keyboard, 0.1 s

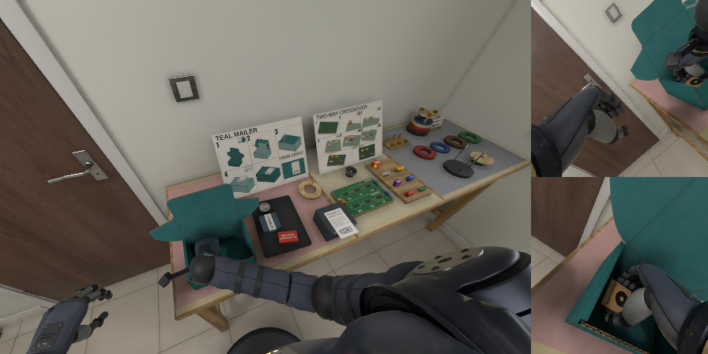R -204 705 265, 0 100 0, -38 0 93, 66, tips 15 6 124, 21 87 125, 4 87 125, -12 88 121, -27 92 108. L -391 559 100, -6 91 42, 13 42 -90, 24, tips 15 -27 124, 21 -66 126, 4 -66 125, -12 -67 122, -28 -69 109. Base. Camera 736, 0 72 69, 100 0 0

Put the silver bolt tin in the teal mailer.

R> r19 L> x1
